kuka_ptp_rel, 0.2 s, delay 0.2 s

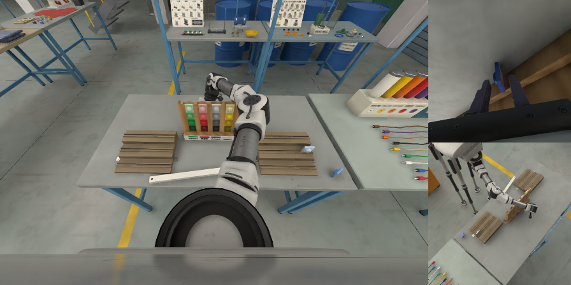R joints 25 91 -111 53 -52 88 57, 825 58 49, -38 28 -88, -59 -81 -1, 34. Torso joints 664. Base. Head 0 54. Camera 243 0 645, 58 0 -81, 0 -100 0

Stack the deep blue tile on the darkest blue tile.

PTP_REL {A1 0.03, A2 0.05, A3 0.02, A4 0.05, A5 0.01, A6 0.02, A7 0.02}
GRIP(0.0)
